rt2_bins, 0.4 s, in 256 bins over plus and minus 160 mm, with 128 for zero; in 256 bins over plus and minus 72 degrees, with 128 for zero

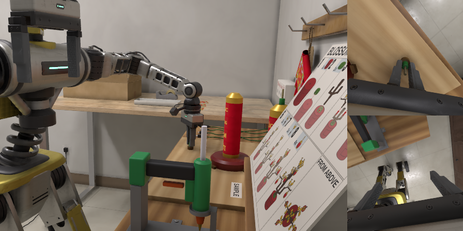R 275 -220 353, 0 0 -100, 0 -100 0, 110. L 330 488 43, 0 0 -100, -64 77 0, 16. Base. Camera 643 -654 392, -31 93 -20, 95 33 2

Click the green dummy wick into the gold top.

0 128 128 128 128 128 128 0 128 128 133 128 128 128 255 128 128 128
